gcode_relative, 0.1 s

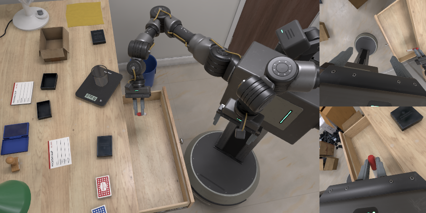R 358 -466 222, 54 46 -70, 47 -86 -20, 19. L 380 -70 524, 0 0 -100, 0 -100 0, 110. Camera 861 -81 1276, -47 -26 -84, -56 83 5

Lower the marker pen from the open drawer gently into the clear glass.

T1 G91 G1 X-2.8 Y-14.8 Z16.3 A0.7 B-2.7 C-0.4 S0.0
